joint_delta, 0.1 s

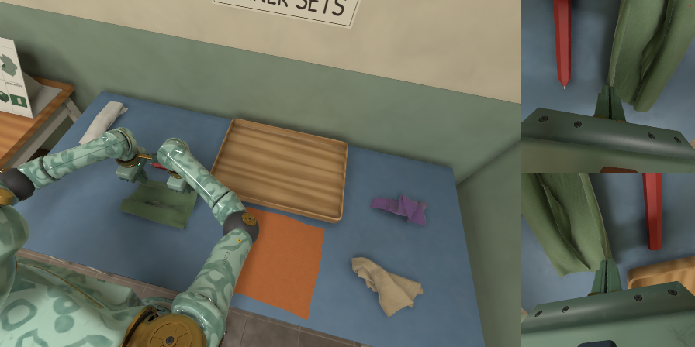R joints 69 10 -69 81 100 -122 15, 511 -31 57, 0 0 -100, 100 -1 0, 2. L joints 63 26 -61 94 101 -125 9, 508 134 57, 2 -1 -100, -100 0 -2, 2. Torso joints 287. Base. Camera 136 -342 874, 53 8 -85, 24 -97 5

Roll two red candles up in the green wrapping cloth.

R514509492529530482533498 L514514488531535483538498 B500500500
